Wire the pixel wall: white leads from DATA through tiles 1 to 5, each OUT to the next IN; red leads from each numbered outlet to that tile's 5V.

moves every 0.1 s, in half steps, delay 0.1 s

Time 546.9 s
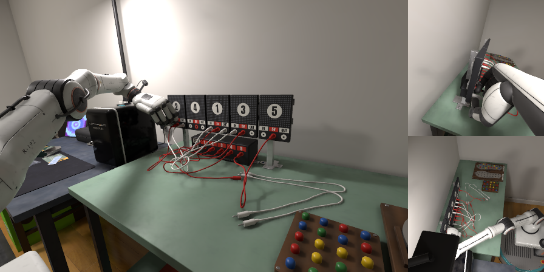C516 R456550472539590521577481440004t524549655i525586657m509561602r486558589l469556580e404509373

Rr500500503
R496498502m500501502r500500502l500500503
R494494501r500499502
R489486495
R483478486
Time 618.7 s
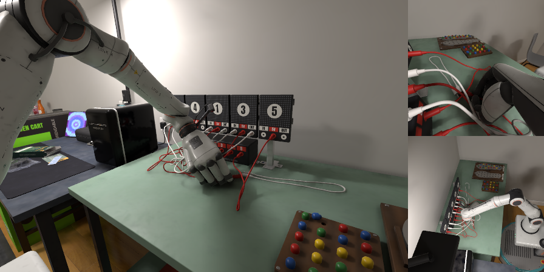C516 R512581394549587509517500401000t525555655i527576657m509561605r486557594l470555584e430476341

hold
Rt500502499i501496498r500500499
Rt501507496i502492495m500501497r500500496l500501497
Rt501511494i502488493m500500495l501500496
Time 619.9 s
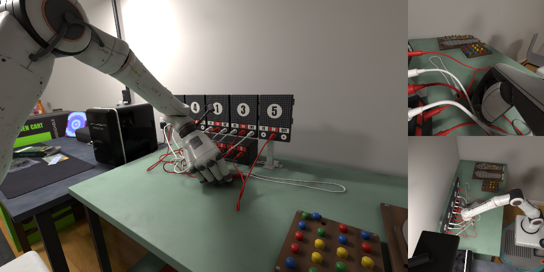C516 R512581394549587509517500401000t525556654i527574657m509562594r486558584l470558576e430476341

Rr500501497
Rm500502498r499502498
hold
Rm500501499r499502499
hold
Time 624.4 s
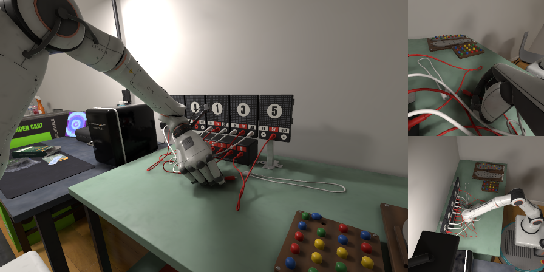C516 R506580390549587505509500400000t526556655i527574657m509564589r485561579l469559572e428474340

R469502475500522500500t500506497i501493496l501500500
R469502475500522500500t500505498i501494497
R469502475500520500500t500506497i501493496
R470502473499520502500t500505498i501494497
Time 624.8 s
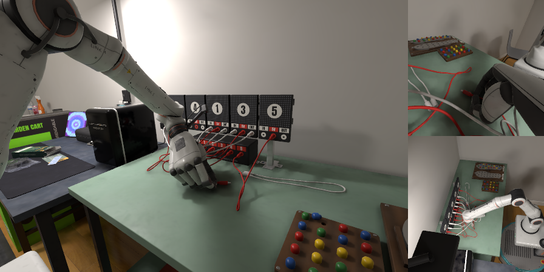C516 R499580384550586496492500400000t525556655i526574657m509564589r485561579l469559572e428474340

R476502478499518502500
R485500487500512500500t500506497i501493496
R490500493500506500500t500505497i501494496
hold
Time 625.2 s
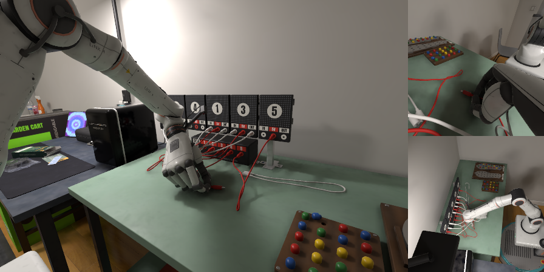C516 R495580379549586491481500402000t525556655i526574657m509564589r485561579l469559572e428474340

hold
Ri501494497
hold
Rt500505498i501495497m500500501l500500501
Rt499500499i500501498m500500503r500499502l501499502
Rt499494500i499508499m500498510r501497509l501499506
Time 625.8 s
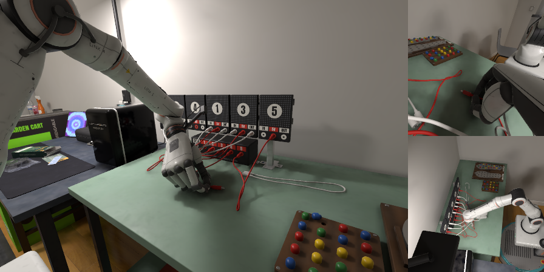C516 R495580379549587491481500402000t525556655i526574657m509564589r485561579l469559572e428474340

Rt499491500i499511499m500498514l502497511
Rt500492500i499510500
Ri499505500m500500507r500500503
Rt500499500r499500503l500500502
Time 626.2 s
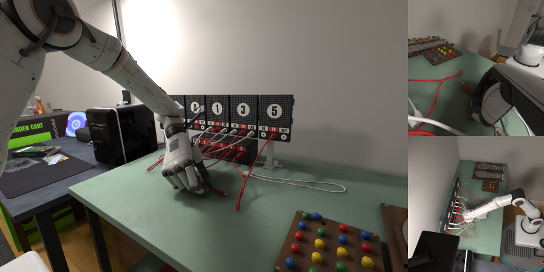C516 R495580379549587491481500402002t524549655i526583656m509561601r486558588l470557580e428474340

Rl500499502
Rr500500503
hold
Rr500499502
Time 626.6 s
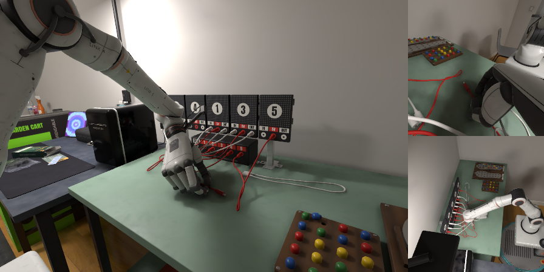C516 R495580379549587491481500402006t524547655i525587656m509561605r486558591l469555585e428474340

hold
Rr500499501
hold
R500502500500502500500
R503502500
R507502500498504499500
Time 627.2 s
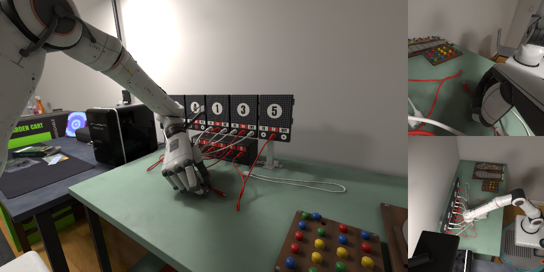C516 R495580379549587491481500402006t524547655i525587656m509561605r486557594l470555585e428474340

R511500498500508497500
R516502499500510497500
R517502500500510497500
R516502499500508500500
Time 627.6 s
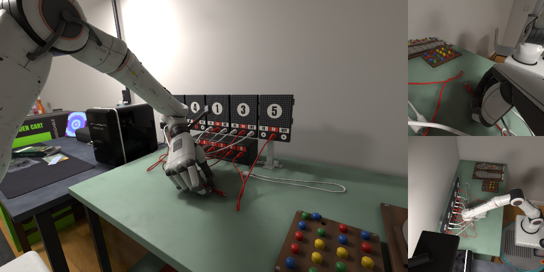C516 R498580379549586487475500403006t524547655i525587656m509561605r486557594l470555585e430475341

R511500498500506500500
R507500500500504497500
hold
hold
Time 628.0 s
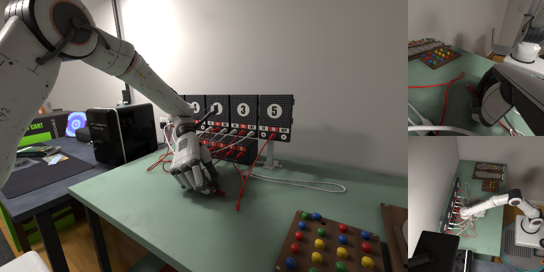C516 R501580379549586485470500404006t524547654i525587656m509561605r486557594l470555585e432477343

hold
hold
hold
R498500499500506500500
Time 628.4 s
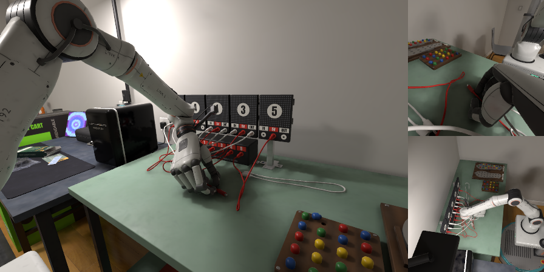C516 R501580379550585484470500404006t524547654i525587656m509561605r486557594l470555585e432477343

R500500500500514500500
R502500501500524500500
R503500500500530500500
R506502499500532500500
